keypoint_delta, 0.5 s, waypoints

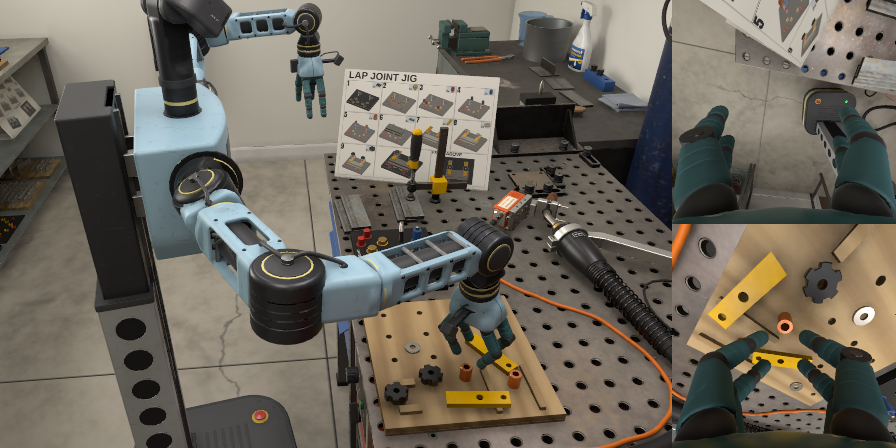R 223 702 735, 9 99 10, -73 0 68, 31, tips 18 -24 131, 19 23 131, -19 23 131, -19 -23 131. L -74 570 1525, 0 100 0, 27 0 -96, 112, tips 19 66 131, 19 -66 131, -19 -66 131, -19 66 131. Base. Camera 777, -1 53 85, 100 1 0

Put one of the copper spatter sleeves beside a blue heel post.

R498526500498500504504500497t500502500i500498500m500498500r500502500 L500500500500500499500500499 B500500500
